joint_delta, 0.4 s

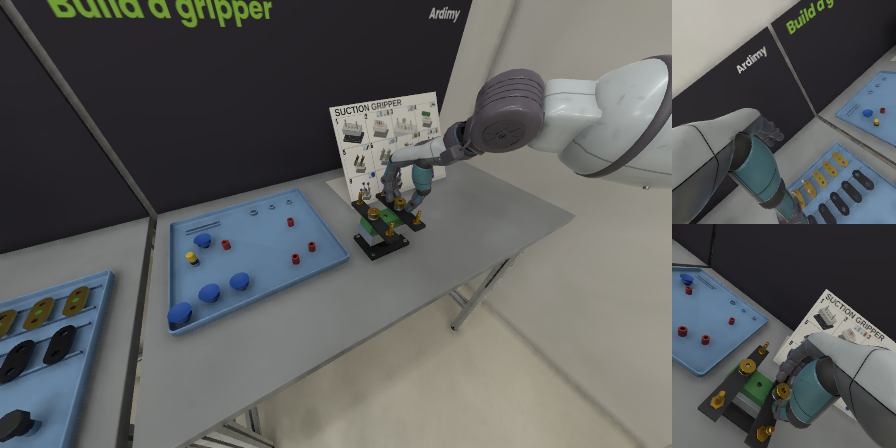R joints 155 77 -117 131 73 -58 41, 621 -286 130, 5 0 -100, 95 32 4, 30, tips 21 33 153, 34 83 154, 9 83 154. L joints 45 81 37 116 88 -104 21, 505 547 357, 0 0 -100, -100 0 0, 119, tips 21 14 152, 30 -130 154, 6 -130 154. Torso joints 365. Base. Head -15 42. Camera 238 -22 441, 72 -19 -67, -26 -97 0

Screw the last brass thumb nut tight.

R407510590406790552001499t500500500i500499500m500500500 L500502499499501501500500 B500500500 E501500
